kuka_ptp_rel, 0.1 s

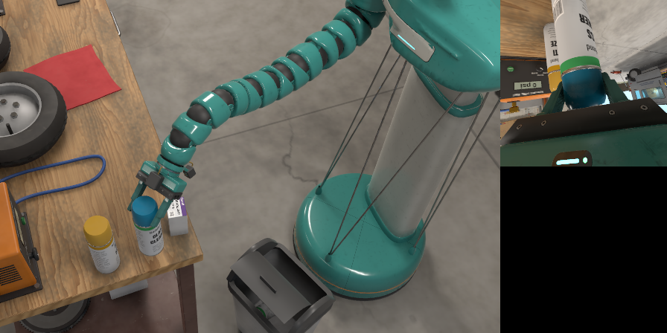R joints -20 30 -2 6 7 -21 -9, 904 201 1093, 64 41 -65, -54 84 0, 64. Torso joints 643. Camera 1001 1007 2428, -24 -52 -82, -93 36 4

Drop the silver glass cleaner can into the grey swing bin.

PTP_REL {A1 -0.66, A2 -0.37, A3 -0.66, A4 0.65, A5 -0.61, A6 -0.44, A7 0.85}
GRIP(53.8)
